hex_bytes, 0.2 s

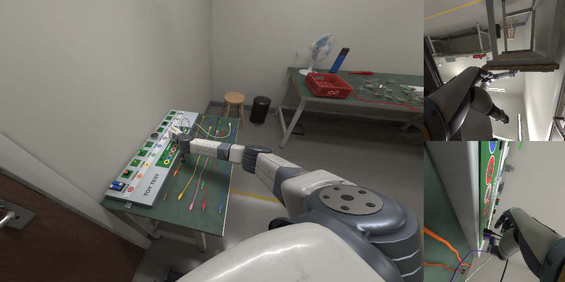R -190 567 648, 17 44 88, -98 -5 21, 12, tips 17 28 107, 17 66 108, 6 44 70, -10 40 62, -22 40 55. L -262 699 -183, -17 -70 69, -62 -47 -63, 96, tips 15 12 123, 21 -106 124, 4 -106 125, -13 -107 122, -28 -104 102. Base. Head -30 44. Camera 1375, 0 70 71, 100 0 0

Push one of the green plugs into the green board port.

76071C62280894C812E4D80080080080080080080080281C8008008008037F980F800800800800800800000800800800800800800800800800800800800800800800800800800800800
